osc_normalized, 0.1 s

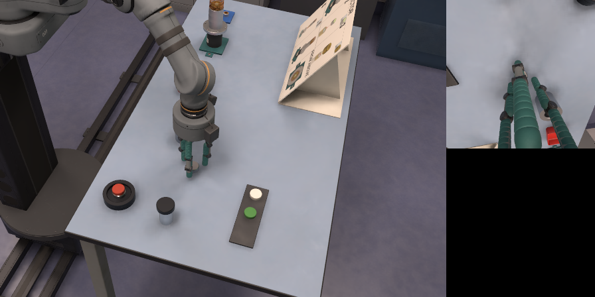R 635 -186 883, 1 -1 -100, -85 -53 0, 51. Camera 875 -981 1904, -13 64 -75, 96 27 6

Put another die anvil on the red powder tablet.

[0.001, 0.000, -0.007, 0.000, 0.000, 0.000, 0.58]
